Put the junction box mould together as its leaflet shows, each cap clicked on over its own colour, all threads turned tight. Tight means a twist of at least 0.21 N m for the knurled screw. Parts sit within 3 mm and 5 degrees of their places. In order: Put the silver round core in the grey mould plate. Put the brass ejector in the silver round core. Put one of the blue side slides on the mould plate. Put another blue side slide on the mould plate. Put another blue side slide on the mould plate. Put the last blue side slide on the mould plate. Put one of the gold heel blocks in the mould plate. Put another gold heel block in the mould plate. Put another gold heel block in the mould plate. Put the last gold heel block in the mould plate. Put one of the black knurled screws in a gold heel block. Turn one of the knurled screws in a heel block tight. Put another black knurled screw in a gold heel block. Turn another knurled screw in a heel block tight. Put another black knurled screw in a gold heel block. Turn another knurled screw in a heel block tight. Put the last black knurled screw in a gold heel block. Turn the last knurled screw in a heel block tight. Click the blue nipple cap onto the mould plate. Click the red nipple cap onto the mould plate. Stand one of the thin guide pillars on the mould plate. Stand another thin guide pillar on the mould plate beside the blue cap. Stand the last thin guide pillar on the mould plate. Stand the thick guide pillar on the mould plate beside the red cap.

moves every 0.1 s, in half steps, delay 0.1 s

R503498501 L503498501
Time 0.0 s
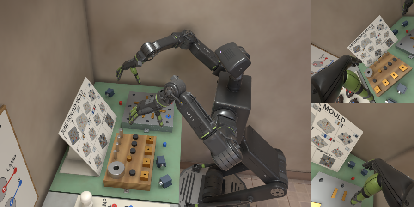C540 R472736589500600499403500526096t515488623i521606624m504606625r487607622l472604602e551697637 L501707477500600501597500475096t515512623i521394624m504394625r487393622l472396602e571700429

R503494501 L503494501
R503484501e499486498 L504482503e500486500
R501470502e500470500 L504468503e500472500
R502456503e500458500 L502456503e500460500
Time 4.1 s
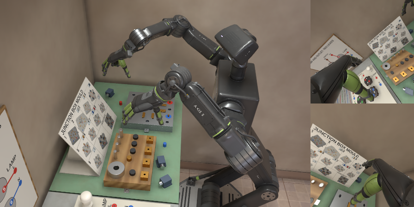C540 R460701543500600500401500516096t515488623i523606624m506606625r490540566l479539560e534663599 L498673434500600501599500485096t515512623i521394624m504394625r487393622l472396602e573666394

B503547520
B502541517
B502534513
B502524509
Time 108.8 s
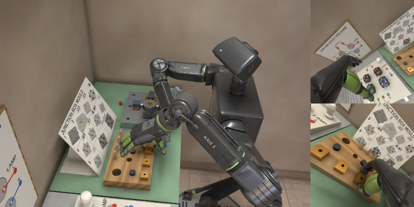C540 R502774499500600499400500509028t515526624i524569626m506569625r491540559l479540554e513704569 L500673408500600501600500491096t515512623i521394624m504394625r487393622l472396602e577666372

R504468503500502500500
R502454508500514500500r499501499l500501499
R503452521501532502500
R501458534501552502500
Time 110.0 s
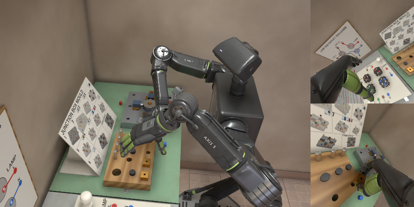C540 R501759520499600500469500595028t515525624i524568626m507568626r490542556l478542551e515681564 L500673408500600501600500491096t515512623i521394624m504394625r487393622l472396602e577666372

R498486549500580500500
R500490548500578500500
R501496550500578500500
R499498551500578500500e510490531
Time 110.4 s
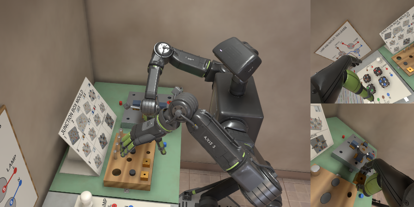C540 R501757530499600500528500596028t515525624i524568626m507568626r490542556l478542551e516682571 L500673408500600501600500491096t515512623i521394624m504394625r487393622l472396602e577666372

R499498551500578500500e513484532
R500496548500578500500
R500498548500578500500
R499500551498578501500
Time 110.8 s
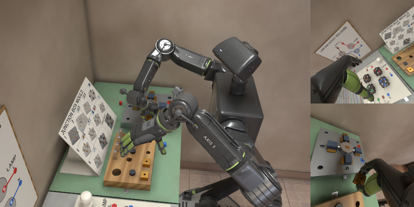C540 R500757539500600501572500570028t515525624i524568626m507568626r490542556l478542551e518681577 L500673408500600501600500491096t515512623i521394624m504394625r487393622l472396602e577666372

R499500551498578501500
R500502548500574500500
R499510544500570500500
R500524532500554500500
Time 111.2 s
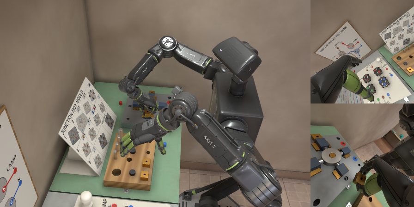C540 R500758551500600501599500512028t515525624i524568626m507568626r490542556l478542551e525685593 L500673408500600501600500491096t515512623i521394624m504394625r487393622l472396602e577666372

R501538518500528500500
R504538507499508503500
R502528503499502503500
R503518501
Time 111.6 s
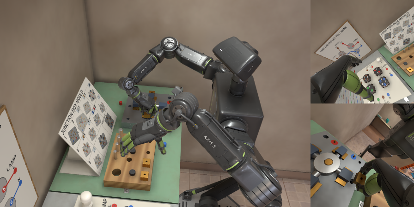C540 R499766554500600500600500493028t515525624i524568626m507568626r490542556l478542551e526689596 L500673408500600501600500491096t515512623i521394624m504394625r487393622l472396602e577666372

R503512501
R501506502
hold
hold
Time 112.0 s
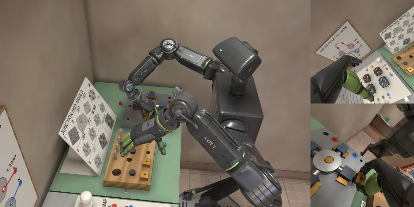C540 R499769554500600500600500492028t515525624i524568626m507568626r490542556l478542551e525690595 L500673408500600501600500491096t515512623i521394624m504394625r487393622l472396602e577666372

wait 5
R503504505
R505510509499500498500
R505510509
R504506507497500499500
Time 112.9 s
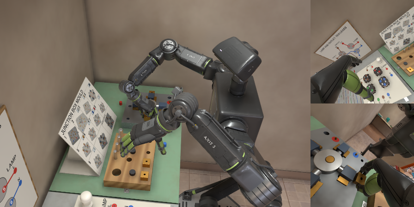C540 R500770555500600500600500492028t515525624i524568626m507568626r490542556l478542551e525691596 L500673408500600501600500491096t515512623i521394624m504394625r487393622l472396602e577666372

hold
hold
hold
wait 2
R501500502
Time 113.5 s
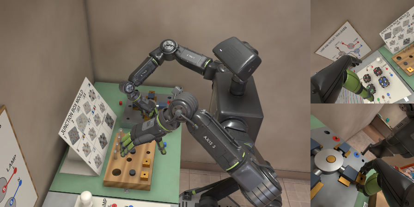C540 R500771556501600499600499492028t515525624i524568626m507568626r490542556l478542551e525692596 L500673408500600501600500491096t515512623i521394624m504394625r487393622l472396602e577666372

R501502502
R501504502
R501504502
R503504501
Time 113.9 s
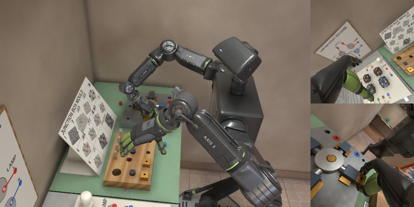C540 R500772556501600499600499493028t515525624i524568626m507568626r490542556l478542551e525693596 L500673408500600501600500491096t515512623i521394624m504394625r487393622l472396602e577666372

R503504501i499486496r500501500
hold
hold
hold
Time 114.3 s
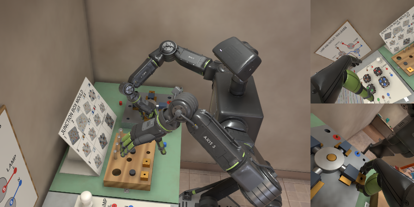C540 R500773556501600499600499493028t515525624i525568626m507568626r490543556l478542551e525693596 L500673408500600501600500491096t515512623i521394624m504394625r487393622l472396602e577666372

R501500502
R501504502
R503506501
R503504501
R503502501
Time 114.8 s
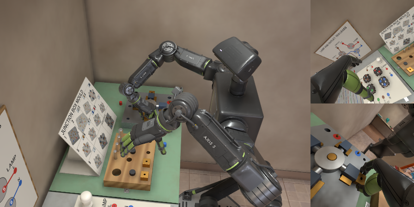C540 R500775556501600499600499492028t515525624i525568626m507568626r490543556l478542551e525694596 L500673408500600501600500491096t515512623i521394624m504394625r487393622l472396602e577666372

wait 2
Rt501514496i499493498m499493497
Rt500501500i500499500m500499500
R501498502t500498500i500502500m500502500
Rt500496500i500504500m500504500
Rt500492500i500509500m500509500r500499502l500499501
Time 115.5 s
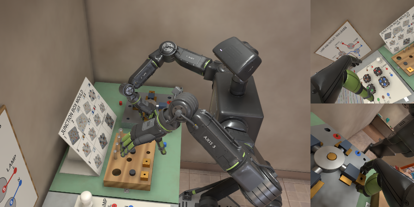C540 R500775555501600499600499492034t515522624i525571626m507571626r490543556l478542551e525694596 L500673408500600501600500491096t515512623i521394624m504394625r487393622l472396602e577666372

Ri499508500r500500504l501498505
R504486503t500496500i499504499m500504499r500499504l500499503
R504474503l501498505
R503470501r500497504l500499504
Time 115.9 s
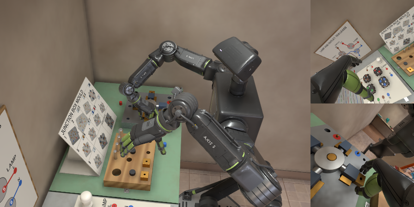C540 R500773556500600499600499492047t514516624i524578625m507578625r490542560l478541555e525694596 L500673408500600501600500491096t515512623i521394624m504394625r487393622l472396602e577666372

R503472501r500498504
R504482503r500499504l500500502
R502492503
R501498502r500500502l501500501
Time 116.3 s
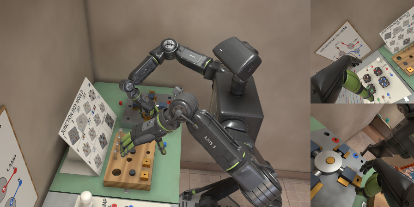C540 R500769556500600499600499492047t514516624i524577625m507578625r490540565l478539559e526691597 L500673408500600501600500491096t515512623i521394624m504394625r487393622l472396602e577666372

hold
hold
hold
R502478492500506500500i500501500m499501500
R502460476500514500500
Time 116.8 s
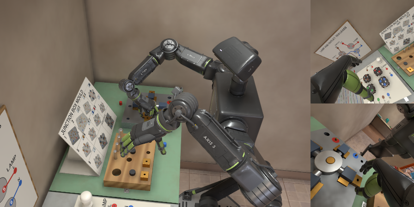C540 R500768555501600499600499492047t514516624i524577625m507578625r490540566l479539559e526690597 L500673408500600501600500491096t515512623i521394624m504394625r487393622l472396602e577666372

R502466442501528502500t501499500
R503484411501542502500
R501494392500554500500
R501496383498558501500
